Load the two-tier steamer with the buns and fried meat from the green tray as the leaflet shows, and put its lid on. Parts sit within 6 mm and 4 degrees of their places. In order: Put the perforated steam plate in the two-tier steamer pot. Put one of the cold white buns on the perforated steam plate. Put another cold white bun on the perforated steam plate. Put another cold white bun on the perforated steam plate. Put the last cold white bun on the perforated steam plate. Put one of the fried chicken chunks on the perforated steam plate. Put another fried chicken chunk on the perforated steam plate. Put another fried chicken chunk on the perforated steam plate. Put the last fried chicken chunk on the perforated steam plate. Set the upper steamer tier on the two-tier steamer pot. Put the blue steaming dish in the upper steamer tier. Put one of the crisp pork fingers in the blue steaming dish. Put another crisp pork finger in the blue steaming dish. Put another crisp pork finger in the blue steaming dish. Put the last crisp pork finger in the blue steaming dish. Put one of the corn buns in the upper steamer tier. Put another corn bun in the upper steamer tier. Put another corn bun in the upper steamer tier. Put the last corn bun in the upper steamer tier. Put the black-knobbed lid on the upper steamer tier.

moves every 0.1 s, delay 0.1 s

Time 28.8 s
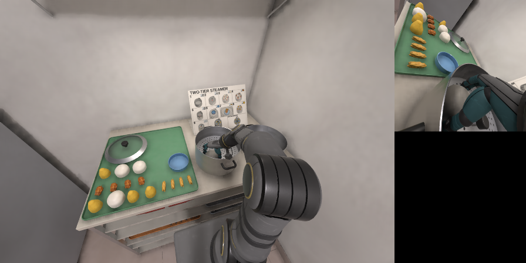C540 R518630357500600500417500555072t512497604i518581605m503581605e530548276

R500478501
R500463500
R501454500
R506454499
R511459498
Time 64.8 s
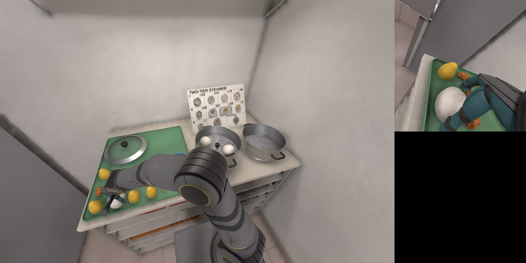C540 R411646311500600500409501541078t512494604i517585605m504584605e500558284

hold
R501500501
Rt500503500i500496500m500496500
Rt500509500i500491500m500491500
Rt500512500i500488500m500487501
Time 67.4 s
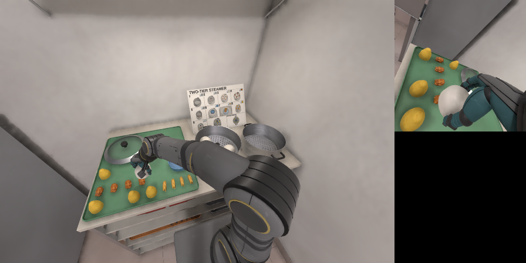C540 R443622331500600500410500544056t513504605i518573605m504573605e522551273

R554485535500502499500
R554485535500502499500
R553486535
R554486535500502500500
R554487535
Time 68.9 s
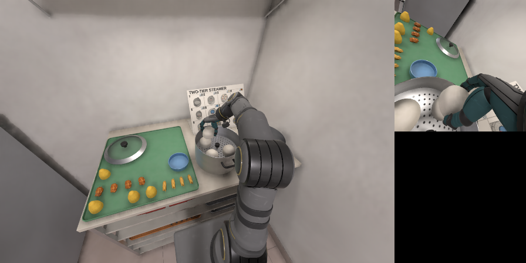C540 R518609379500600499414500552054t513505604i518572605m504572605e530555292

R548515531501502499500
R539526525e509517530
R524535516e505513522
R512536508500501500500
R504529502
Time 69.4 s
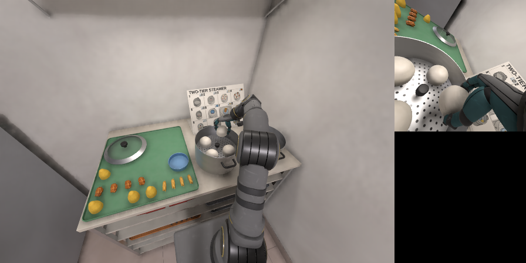C540 R534618389500600500415500553054t513505604i517572605m504571605e535559304

R501521500
R500511500
hold
hold
hold
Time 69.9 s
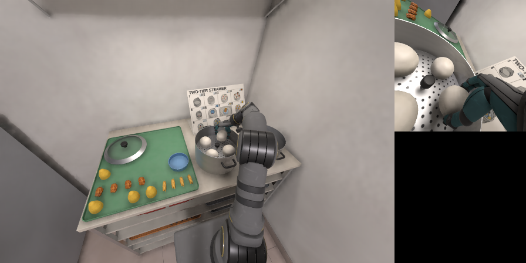C540 R534627389500600500416500554053t513506604i517572605m504571605e534562305

hold
hold
R499499500
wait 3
R500507499t499506500i501496500m500499501
R499514499
R499517500
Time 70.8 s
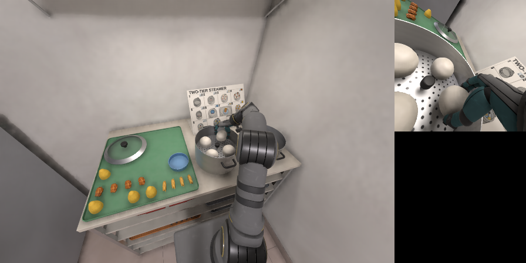C540 R533627389500600500416500554053t513506604i517572605m504571605e534562305

R500515500t500504500i500497500m500499500
R500509500t500501500i500499500
Rt501499500i500501500m500501500
Rt501499500i500502500m500502500
Rt501498500i500502500m500503500
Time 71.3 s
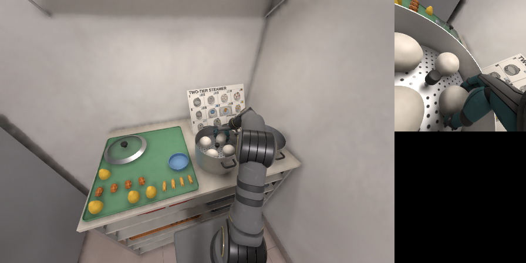C540 R533633388500600500416500554054t512505604i518572605m504571606e534563306

Rt500497500i499503500m500503500
Rt500494500i499506500m500507500
Rt500493500i500507500m500508500
Rt500495500
hold
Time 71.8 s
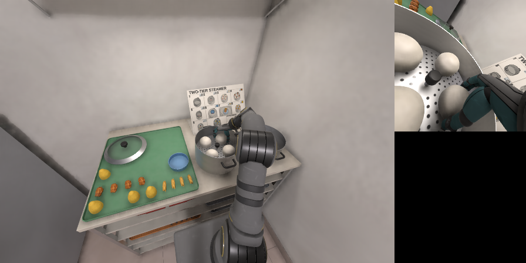C540 R533633388500600500416500554072t512497604i518581605m503581606e534563306

Ri500501500
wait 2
R500490501
R500479501
R500464500
R501455500
R503454503
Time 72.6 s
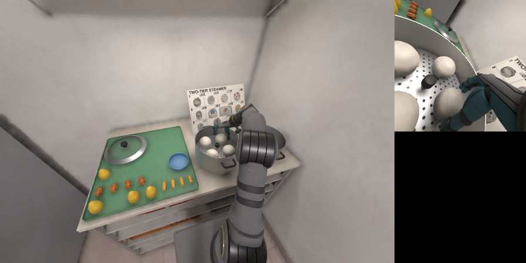C540 R533626389500600500416500554073t512497604i518582605m503581606e534562305

R505459507
R507472510
R507482510
R505492506
R502497503501500500500
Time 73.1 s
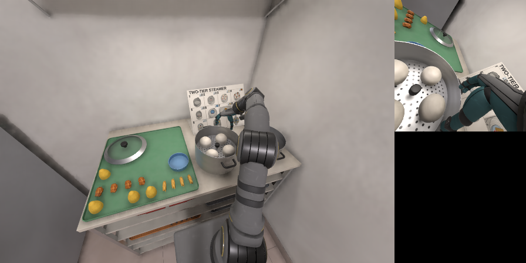C540 R535610391500600500416500554073t512497604i518582605m503582606e535563306

hold
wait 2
Rm500499499
Rt500499500i498502500m500487497
Rt501496500i497505500m500468486
Rt501494499i496506499m501459467
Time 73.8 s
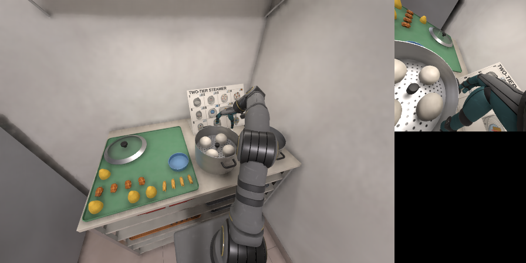C540 R535610392500600501416500554071t512496604i517582605m503578605e535563306

Rt501494499i497505499m502470462
Rt500497499
Rm501497487
hold
hold
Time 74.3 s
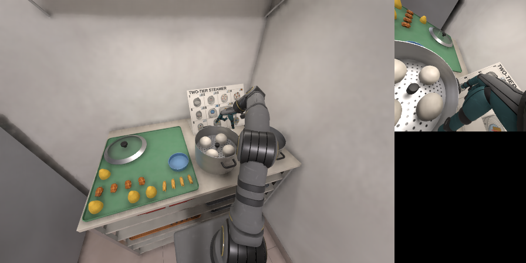C540 R535610392500600501416500554060t513490603i513588604m505537564e535563306

Rm500500499
hold
R496499498500499500500t500509501i500495501
R489500494500497500500t500515501i500489501
R477501488500495500500t500515501i500488501
R465502482500492500500t499513500i499492499
R454502477500490501500t499506500i499492499
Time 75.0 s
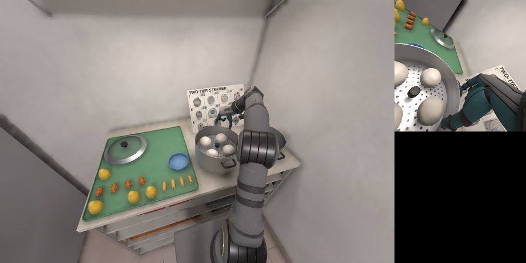C540 R530610389500600501414500550040t513504605i513575606m505537563e533560302

R447502473499487501500t500503500i500502500
R444502471499487500500t500507500i500496500m500500499
R443503471499486500500t500501500i500498500m500499500
R443503471500487500500t500502500
R443504471500487500500t500499500i500500499
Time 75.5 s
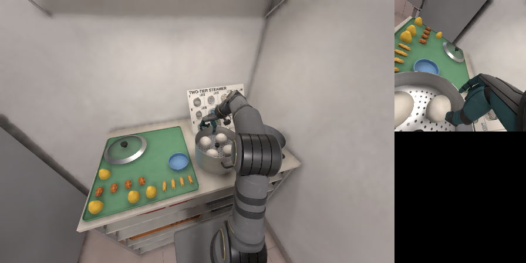C540 R509611378500600500406500535030t512512605i513571606m505537562e528556295

R442504470500487500500t500504500i500496500m500500499
R443505470499486500500t500501500i500499500m500501500
R443506471499486501500t500502500i500497500
R444508471499487501500t500499500i500499500
R443510471500487501500
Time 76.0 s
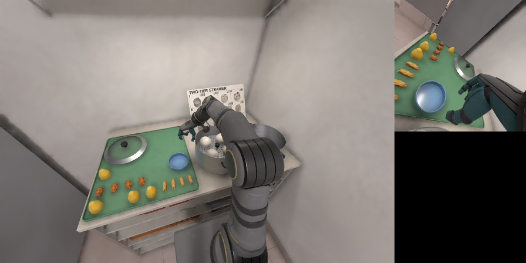C540 R483613365500600500401500514027t512513605i513568605m505537562e524554289

R444512471500487500500
R444513471500487500500t500499500
R444514471499487500500
R444515472500487501500
R445516472500487501500
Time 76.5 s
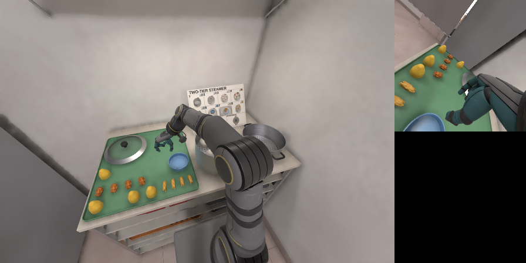C540 R457619352500600500400500494028t512512605i513567605m505537562e519554289

R445515472500487501500
R445515471500487500500
R445515472500487500500e473514512
R447515473500488501500e471516511
R452514475500489501500
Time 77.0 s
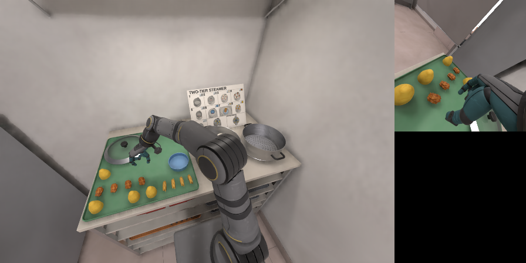C540 R432626339501600499403500474028t512512605i513567605m505537562e510559295

R460514479500491501500
R471514484500493501500
R484515492
R493512497
hold
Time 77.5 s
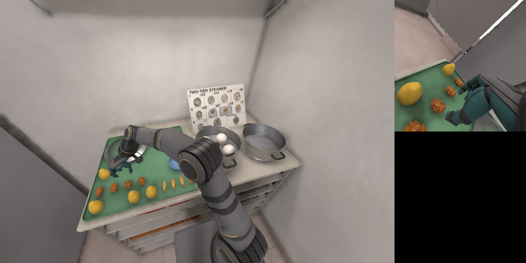C540 R415633330500600500408500461028t512512605i513567605m505537562e499566300

R500502500500500500500
hold
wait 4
R502499500
hold
hold
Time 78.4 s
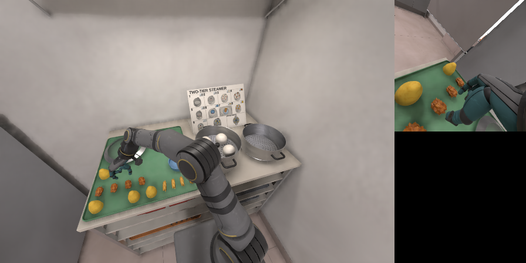C540 R415634330500600500408500461028t512512605i513567605m505537562e499566300

hold
R501506501500499500500
R500514500500498500500
R500524500500498500500
R500528500500498500500
R501529500
